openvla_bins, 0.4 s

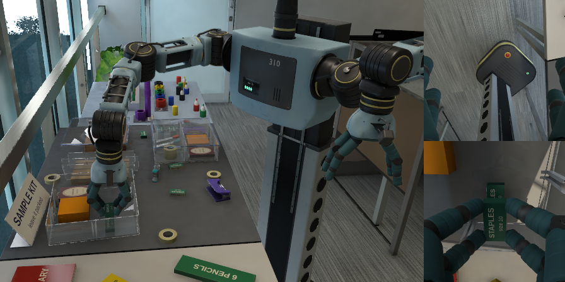R -256 164 1008, -11 91 41, 96 -1 27, 18, tips 19 -17 130, 19 17 130, -19 18 130, -19 -16 130. L 298 63 810, -4 91 42, -100 -7 5, 112, tips 19 66 131, 19 -66 131, -19 -66 131, -19 66 131. Base. Camera 1451, 4 -91 -42

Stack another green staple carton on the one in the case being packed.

127 133 131 128 128 128 6 128 128 128 128 128 128 128 128 128 128 128 128 128 128 128 128 128 128 255 128 128 128 128 128 128 128 128 128 128 128 128 128 128 128
